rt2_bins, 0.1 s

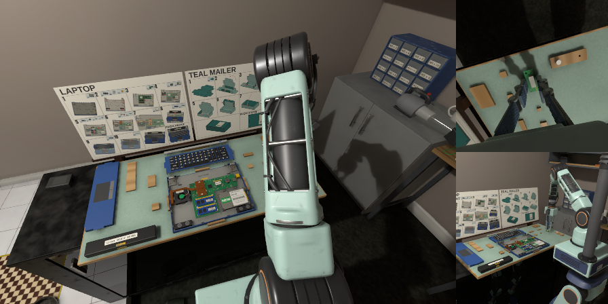R 525 -258 46, 0 0 -100, -100 -5 0, 24. Base. Camera -2 117 686, 68 -16 -72, -23 -97 0

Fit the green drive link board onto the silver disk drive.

0 128 128 128 128 128 128 242 128 128 128
